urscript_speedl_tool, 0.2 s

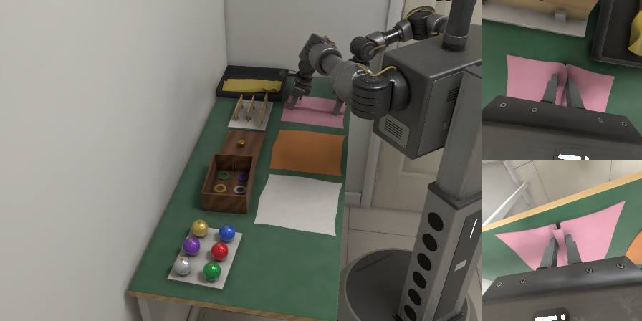R 347 1104 1751, -30 95 9, -28 0 -96, 17. L 174 1104 1802, -30 95 8, 27 0 96, 17. Base. Camera 1120, -2 61 79, 100 4 0

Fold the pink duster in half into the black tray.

speedl(in_tool([0.000, -0.003, 0.000, 0.00, 0.02, 0.00]), a=5) # right
rq_move(236) # right
speedl(in_tool([0.004, 0.001, 0.001, 0.00, 0.01, -0.01]), a=5) # left
rq_move(236) # left
set_base([0.000, 0.000, 0.00])
